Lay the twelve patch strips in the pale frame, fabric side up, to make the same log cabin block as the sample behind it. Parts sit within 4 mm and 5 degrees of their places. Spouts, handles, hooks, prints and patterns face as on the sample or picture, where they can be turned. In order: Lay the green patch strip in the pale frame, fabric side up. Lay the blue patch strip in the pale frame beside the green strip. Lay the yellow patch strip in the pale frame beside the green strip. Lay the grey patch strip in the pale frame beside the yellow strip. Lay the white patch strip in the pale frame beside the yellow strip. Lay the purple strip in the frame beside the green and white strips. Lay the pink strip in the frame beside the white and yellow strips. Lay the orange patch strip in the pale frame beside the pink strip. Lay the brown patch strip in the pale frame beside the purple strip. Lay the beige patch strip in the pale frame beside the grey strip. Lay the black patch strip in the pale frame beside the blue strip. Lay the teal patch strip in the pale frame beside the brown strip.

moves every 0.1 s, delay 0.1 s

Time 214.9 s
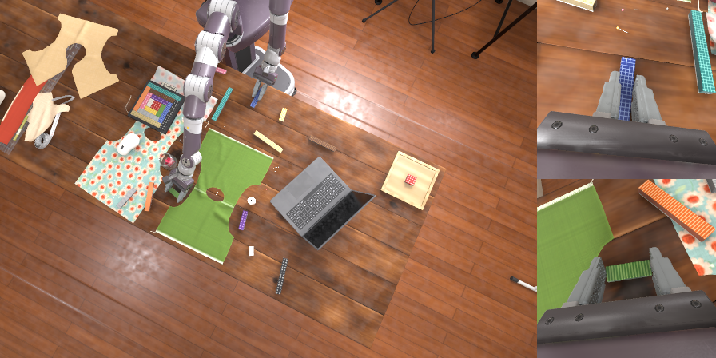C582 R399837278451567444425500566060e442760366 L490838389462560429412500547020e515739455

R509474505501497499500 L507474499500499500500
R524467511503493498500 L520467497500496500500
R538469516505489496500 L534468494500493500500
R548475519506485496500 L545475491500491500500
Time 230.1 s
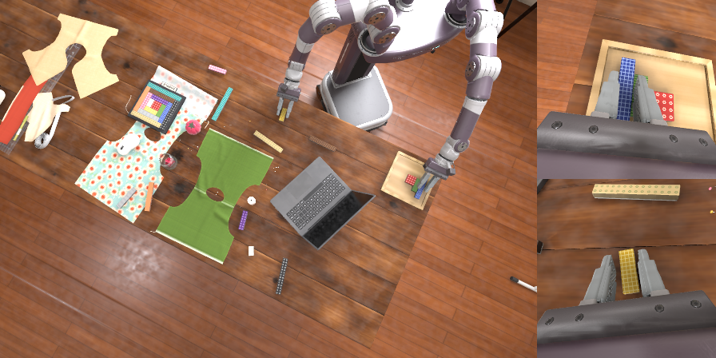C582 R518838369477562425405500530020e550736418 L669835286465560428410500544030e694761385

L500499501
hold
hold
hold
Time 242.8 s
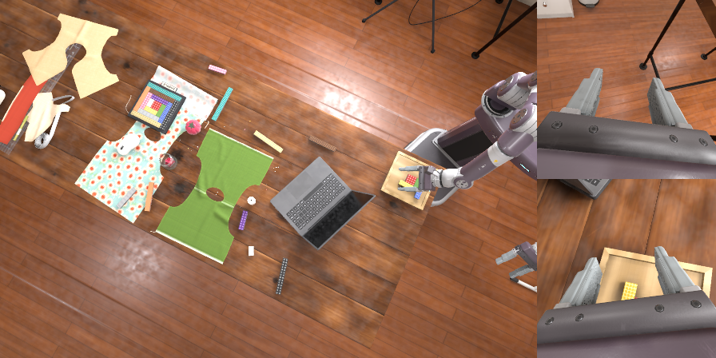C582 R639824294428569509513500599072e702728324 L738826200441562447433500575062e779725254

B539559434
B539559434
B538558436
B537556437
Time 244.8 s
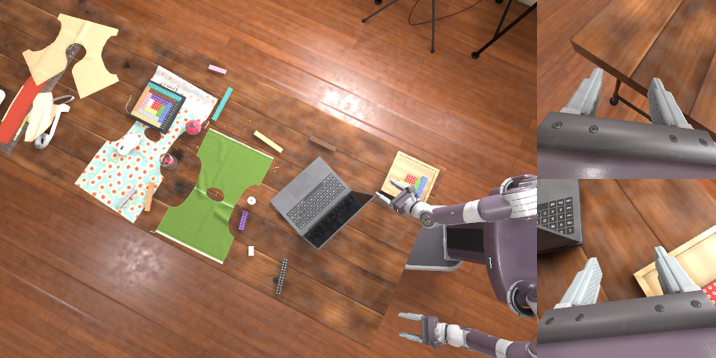C582 R622824286454569556577500564072e688728263 L631826150421562502502500600062e694725159

B507511488
B505508492
B502504496
B501502498
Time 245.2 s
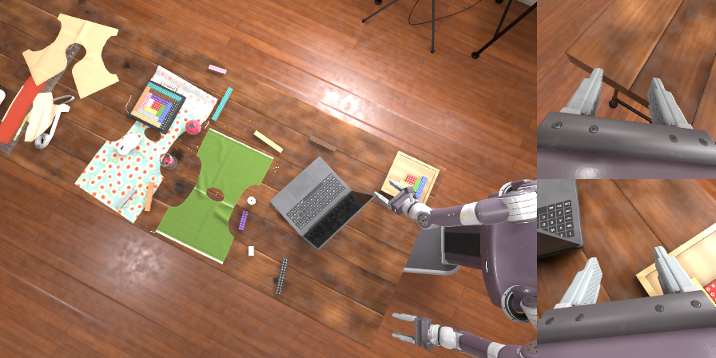C582 R622824286455569557579500562072e687728261 L626826150421562504505500600062e690725157

B500503497
B500507493
B500512490
B501517486
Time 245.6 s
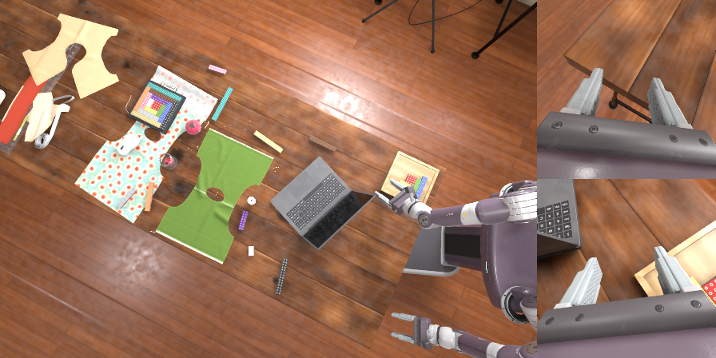C582 R623824286456569558580500560072e687728260 L625826150421562505507500600062e688725155

B501521482
B502525479
B502528476
B502532472
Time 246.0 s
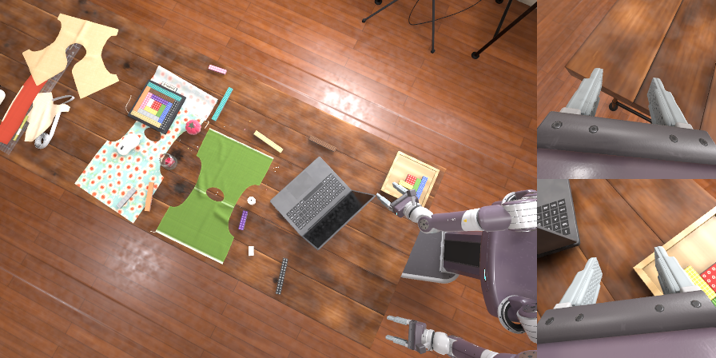C582 R625824284460569560583500556072e688728255 L620826147422562509512500599062e684725151

B502536469
B503540466
B503544462
B504547458
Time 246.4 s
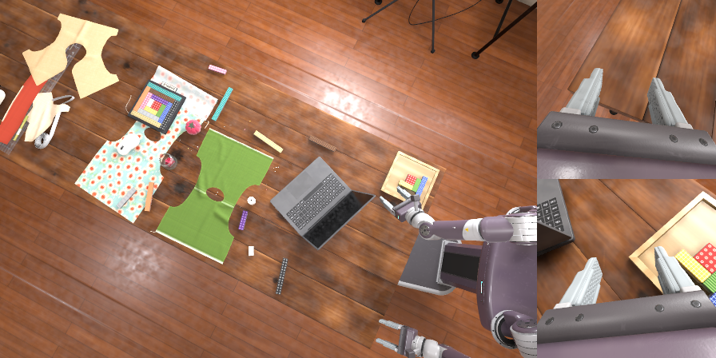C582 R629824279467569564589500546072e688728242 L609826144423562518523500597062e672725139

B504550456
B504554454
B504556452
B505559449
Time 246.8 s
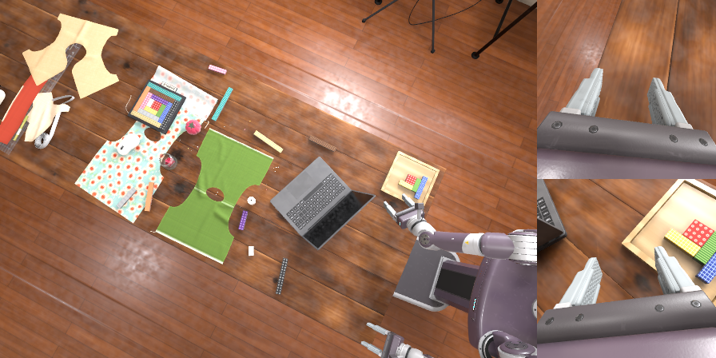C582 R634824272476569568594500533072e687728227 L595826141427562529536500593062e657725128

B506561447
B506564444
B506565444
B506568441
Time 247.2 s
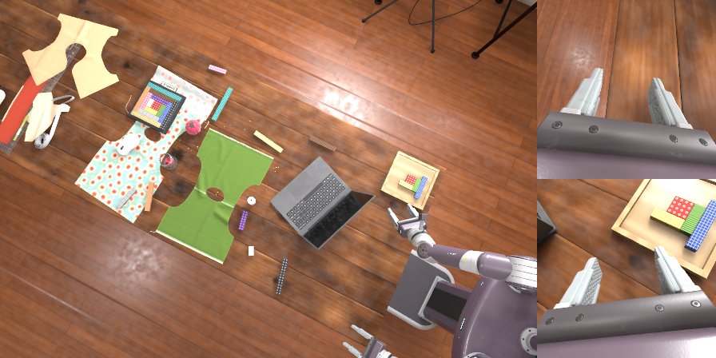C582 R637824264486569571598500519072e684728215 L580826141432562539549500587062e642725120

B506570439
B507572438
B507572438
B507573436
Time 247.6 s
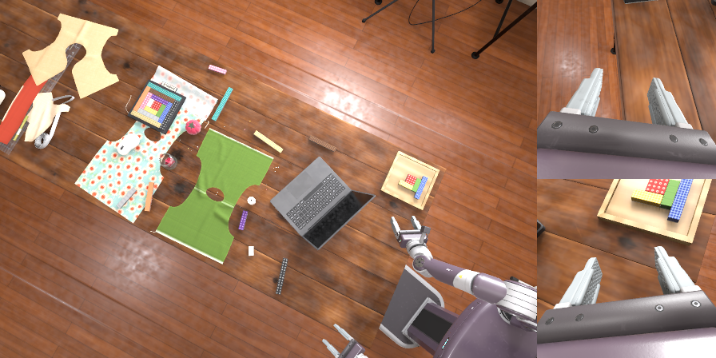C582 R640823254499569573600500501072e678728197 L561826143440561551565500576062e618725111

B507574435
B508575435
B508575435
B507575435
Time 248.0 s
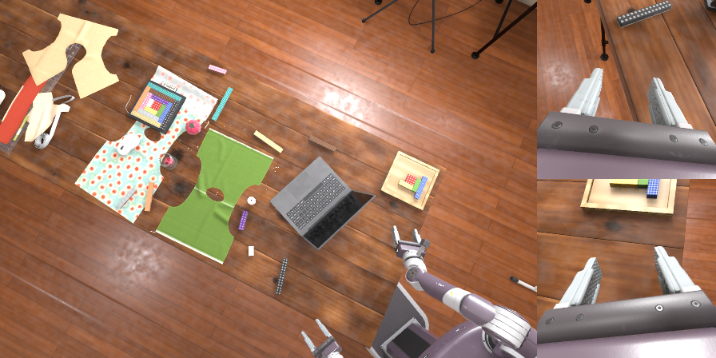C582 R641823241515569571598500479072e663728175 L539826150453562563580500560062e585725106

B507576434
B507574436
B508575435
B507573437
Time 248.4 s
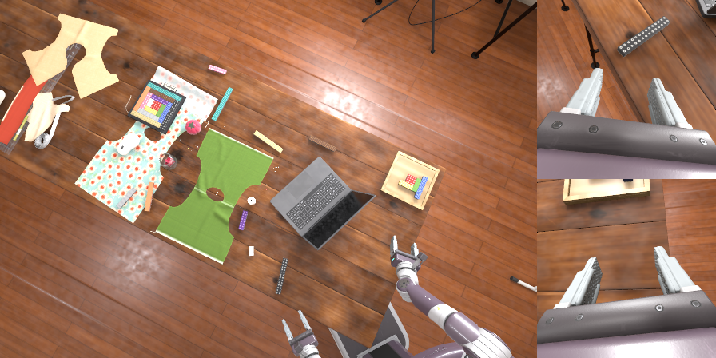C582 R640823230529569567592500460072e649728161 L522826160466562571590500543062e558725109

B507573437
B507571438
B507569440
B506567442
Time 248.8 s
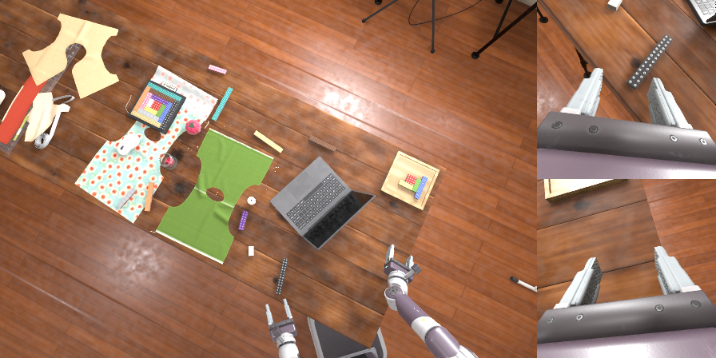C582 R636823219541569560583500444072e632728150 L507826174480562576597500526062e533725116

B505564444
B505563445
B506560448
B505557451
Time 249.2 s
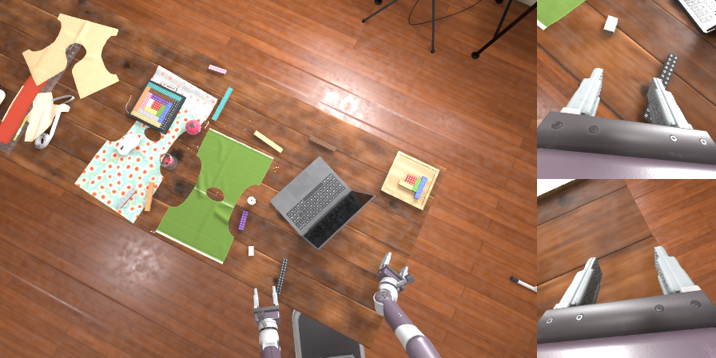C582 R631823211550569552572500431072e616728143 L497826187493562579600500509062e513725126

B504555452
B504552455
B504549458
B504545461
